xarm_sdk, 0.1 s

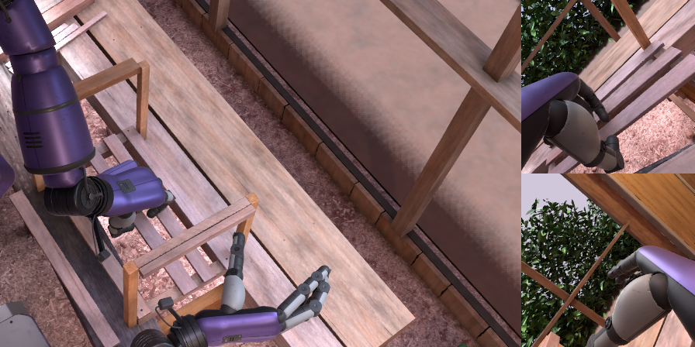R 784 -315 256, 87 50 -1, 50 -86 4, 168, tips 26 -19 216, 37 182 218, 7 183 219, -22 184 213, -49 181 180. L 642 34 41, 8 14 -99, -100 1 -8, 19, tips 30 -50 196, 29 -115 197, 11 -76 127, -17 -71 109, -38 -69 100. Camera 176 -742 1644, 42 37 -83, 79 -59 13
right.set_servo_cartesian([783.7, -315.0, 256.2, 98.2, -87.6, 111.9])
right.set_gripper_position(850)
right.move_thumb(26.2, -18.5, 216.2)
right.move_index(36.8, 182.3, 218.3)
right.move_middle(7.0, 183.1, 219.3)
right.move_ring(-21.9, 183.8, 212.8)
right.move_little(-49.1, 180.7, 180.0)
left.set_servo_cartesian([642.3, 34.3, 40.5, -175.4, 7.8, -90.0])
left.set_gripper_position(97)
left.move_thumb(29.6, -49.6, 195.5)
left.move_index(29.2, -114.5, 197.4)
left.move_middle(10.6, -75.5, 126.6)
left.move_ring(-16.9, -70.6, 108.7)
left.move_little(-37.5, -69.1, 100.1)

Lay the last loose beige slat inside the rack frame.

right.set_servo_cartesian([783.7, -314.9, 256.2, 97.5, -87.5, 112.6])
right.move_thumb(26.1, -18.5, 216.2)
right.move_middle(6.9, 183.1, 219.3)
left.set_servo_cartesian([642.3, 34.2, 40.6, -175.4, 7.8, -90.0])
left.move_thumb(29.7, -49.1, 195.5)
left.move_index(28.9, -114.2, 197.2)
left.move_middle(10.6, -76.5, 129.6)
left.move_ring(-17.4, -71.1, 112.1)
left.move_little(-37.5, -69.1, 103.2)
